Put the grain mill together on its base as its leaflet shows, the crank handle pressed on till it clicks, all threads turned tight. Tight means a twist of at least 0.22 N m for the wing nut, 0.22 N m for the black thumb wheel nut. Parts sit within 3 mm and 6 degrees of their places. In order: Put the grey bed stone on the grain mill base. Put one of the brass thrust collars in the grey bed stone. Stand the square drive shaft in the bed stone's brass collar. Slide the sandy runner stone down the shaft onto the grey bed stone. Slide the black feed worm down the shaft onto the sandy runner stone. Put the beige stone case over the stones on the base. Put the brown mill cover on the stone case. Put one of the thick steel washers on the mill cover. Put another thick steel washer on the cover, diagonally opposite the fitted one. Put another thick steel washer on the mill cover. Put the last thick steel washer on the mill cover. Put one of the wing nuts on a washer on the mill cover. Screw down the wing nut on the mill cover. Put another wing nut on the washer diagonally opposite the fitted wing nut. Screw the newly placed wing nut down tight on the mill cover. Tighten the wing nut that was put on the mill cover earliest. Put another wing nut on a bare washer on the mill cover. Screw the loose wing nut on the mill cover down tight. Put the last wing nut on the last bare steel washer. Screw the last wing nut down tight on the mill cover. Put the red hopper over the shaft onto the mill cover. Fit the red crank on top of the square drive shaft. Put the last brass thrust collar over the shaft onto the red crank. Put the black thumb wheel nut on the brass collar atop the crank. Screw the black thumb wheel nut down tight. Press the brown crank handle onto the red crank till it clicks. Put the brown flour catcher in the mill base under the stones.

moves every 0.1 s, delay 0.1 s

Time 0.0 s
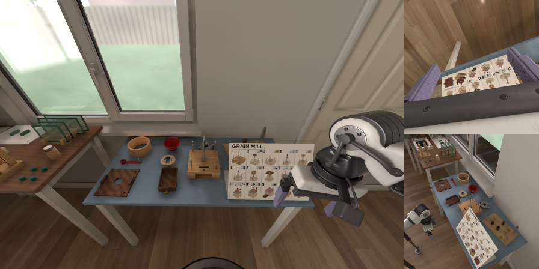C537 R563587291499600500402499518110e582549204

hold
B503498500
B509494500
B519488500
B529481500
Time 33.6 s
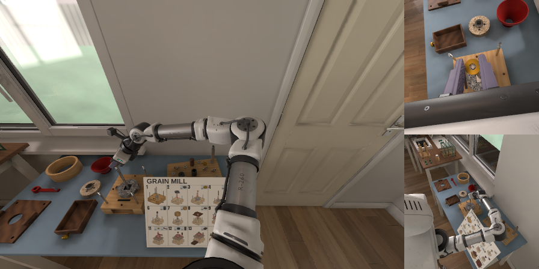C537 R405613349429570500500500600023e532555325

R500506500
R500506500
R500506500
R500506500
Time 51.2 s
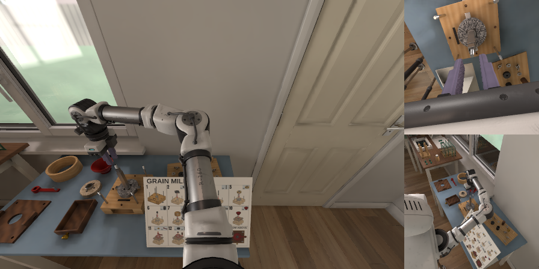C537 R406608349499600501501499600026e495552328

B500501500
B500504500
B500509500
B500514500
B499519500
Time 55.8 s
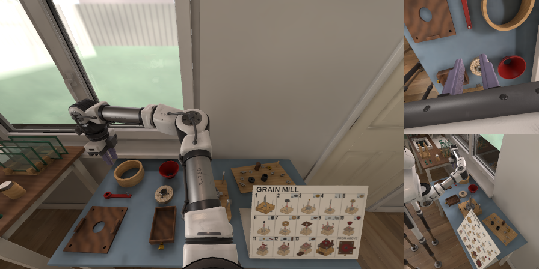C537 R406608349499600501501499600026e495552328

hold
hold
hold
hold
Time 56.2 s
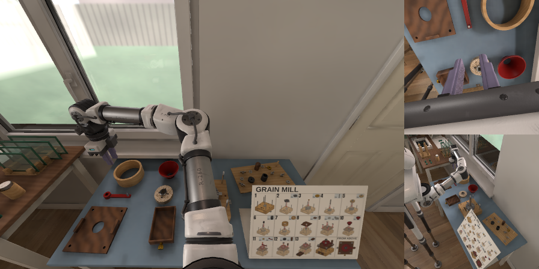C537 R406608349499600501501499600026e495552328

B502496500
B505488500
B508478500
B511470500
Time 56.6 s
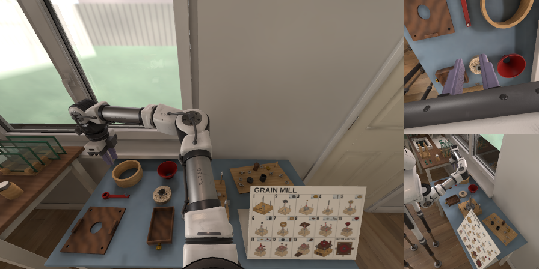C537 R406608349500600501501499600026e495552328

B512466500
B512468500
B510473500
B508481500
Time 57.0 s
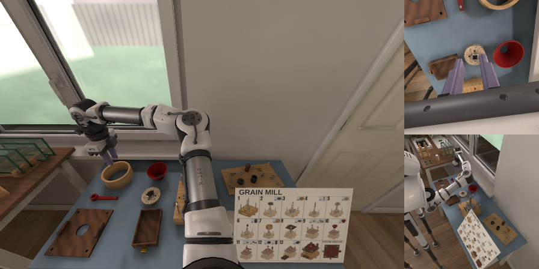C537 R406608349499600501501499600026e495552328

hold
hold
hold
hold
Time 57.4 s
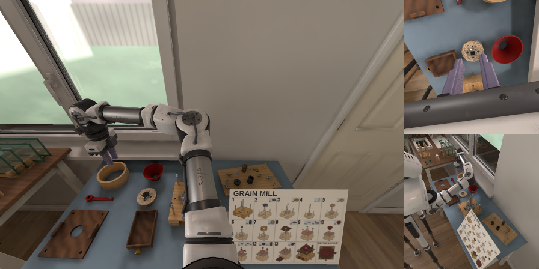C537 R406608349499600501500499600026e495552328

hold
hold
hold
hold
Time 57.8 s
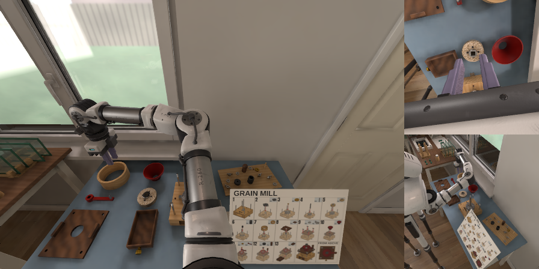C537 R406608349499600501501499600026e495552328

hold
R503501500500496504526
R506503499500491508500
R510505499499488511500
R511505499498486512500
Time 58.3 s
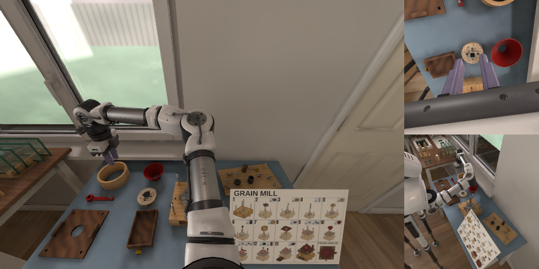C537 R408609348492600500492499600030e503554329

R511505499498486512500
R511505498497486512500
R511505497496485512500
R511505497496485513500
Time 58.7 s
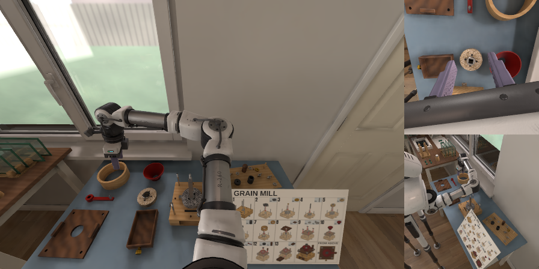C537 R412611348476597493472500596052e516562330

R511505497495486512500
R512505497494486512500
R512505497494485511500
R512504497493485511500
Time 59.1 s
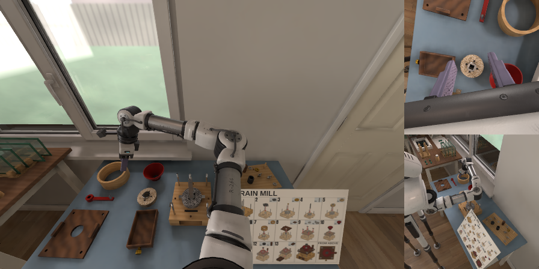C537 R417613346462590480452500588052e526574330

R512504496492486510500
R513504496492486510500
R514504496492485510500
R513504496491486509500
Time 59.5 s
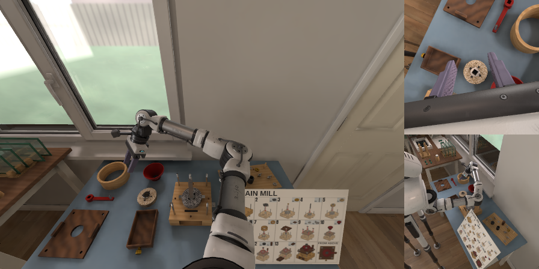C537 R423614345455581462435500576052e530585329

R511503496492488508500
R509503496494490506500
R505502498496494503500
hold
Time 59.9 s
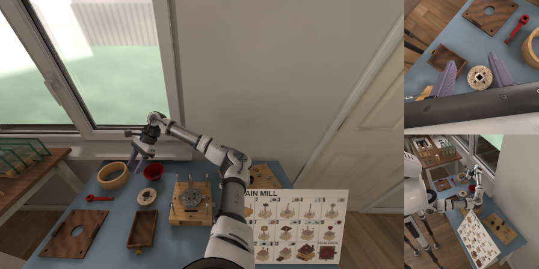C537 R427616343455571446423500564052e529591328

hold
hold
hold
R500499500e504484501
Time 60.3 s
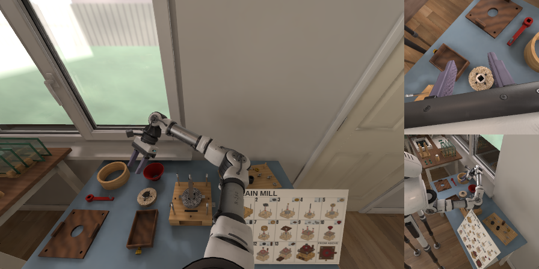C537 R427616344455571446423500564052e529591328

R500499499e506470502
Re507461501
hold
R500500500e500463500
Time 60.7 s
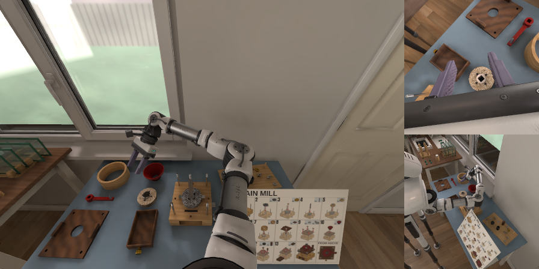C537 R427615343455571446423500564052e531579329

R499500500e498457499
R499498500500500500500e496456497
Re493464497
Re493471497
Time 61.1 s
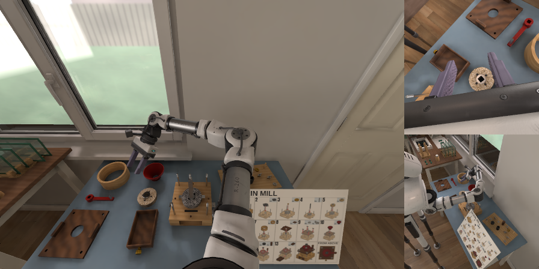C537 R427616343455571446423501564052e529562328

R500500500
hold
hold
hold
R500510500
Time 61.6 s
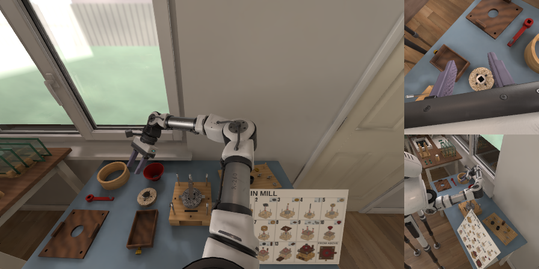C537 R427616343455571446423501564052e528558327

R500522500
R500537501e497517504
R500547501e496520504
R501553501
